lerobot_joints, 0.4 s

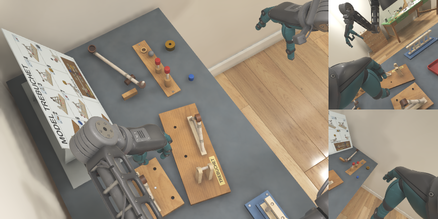R joints 33 -7 -46 113 -9 -115 43, 456 56 295, 0 0 -100, 100 0 0, 96, tips 15 -12 123, 24 105 124, 6 106 125, -10 40 66. L joints -7 69 10 94 108 -96 -89, 384 471 214, -1 -2 -100, 6 100 -3, 29, tips 15 -25 125, 24 -69 125, 6 -69 125, -10 -40 66. Torso joints 473. Base. Camera 64 598 1108, 41 -22 -89, -53 -85 -4
{"right_j1.pos": 32.8, "right_j2.pos": -6.9, "right_j3.pos": -46.3, "right_j4.pos": 112.9, "right_j5.pos": -8.5, "right_j6.pos": -114.7, "right_j7.pos": 42.6, "right_grip.pos": 100, "right_thumb_x.pos": 15.0, "right_thumb_y.pos": -12.3, "right_thumb_z.pos": 123.0, "right_index_x.pos": 23.7, "right_index_y.pos": 105.4, "right_index_z.pos": 124.3, "right_middle_x.pos": 6.1, "right_middle_y.pos": 106.3, "right_middle_z.pos": 125.3, "right_ring_x.pos": -10.1, "right_ring_y.pos": 40.3, "right_ring_z.pos": 65.9, "left_j1.pos": -7.0, "left_j2.pos": 68.8, "left_j3.pos": 10.3, "left_j4.pos": 94.5, "left_j5.pos": 107.7, "left_j6.pos": -95.7, "left_j7.pos": -89.3, "left_grip.pos": 30, "left_thumb_x.pos": 15.4, "left_thumb_y.pos": -25.0, "left_thumb_z.pos": 124.6, "left_index_x.pos": 23.7, "left_index_y.pos": -68.6, "left_index_z.pos": 125.3, "left_middle_x.pos": 6.1, "left_middle_y.pos": -68.9, "left_middle_z.pos": 124.9, "left_ring_x.pos": -9.8, "left_ring_y.pos": -40.5, "left_ring_z.pos": 65.8, "t1.pos": 472.5, "forward.pos": 0.0, "left.pos": 0.0, "turn_left.pos": 0.0}

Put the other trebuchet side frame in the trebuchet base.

{"right_j1.pos": 32.8, "right_j2.pos": -6.9, "right_j3.pos": -46.3, "right_j4.pos": 112.9, "right_j5.pos": -8.6, "right_j6.pos": -114.7, "right_j7.pos": 42.6, "right_grip.pos": 100, "right_thumb_x.pos": 14.9, "right_thumb_y.pos": -12.0, "right_thumb_z.pos": 123.1, "right_index_x.pos": 23.8, "right_index_y.pos": 105.4, "right_index_z.pos": 124.3, "right_middle_x.pos": 5.4, "right_middle_y.pos": 106.3, "right_middle_z.pos": 125.3, "right_ring_x.pos": -10.1, "right_ring_y.pos": 40.0, "right_ring_z.pos": 66.0, "left_j1.pos": -13.8, "left_j2.pos": 66.9, "left_j3.pos": 16.1, "left_j4.pos": 90.3, "left_j5.pos": 104.0, "left_j6.pos": -94.9, "left_j7.pos": -94.4, "left_grip.pos": 30, "left_thumb_x.pos": 15.6, "left_thumb_y.pos": -24.4, "left_thumb_z.pos": 124.7, "left_index_x.pos": 23.7, "left_index_y.pos": -69.1, "left_index_z.pos": 125.3, "left_middle_x.pos": 6.1, "left_middle_y.pos": -68.8, "left_middle_z.pos": 125.4, "left_ring_x.pos": -9.8, "left_ring_y.pos": -40.2, "left_ring_z.pos": 65.2, "t1.pos": 472.5, "forward.pos": 0.0, "left.pos": 0.0, "turn_left.pos": 0.0}
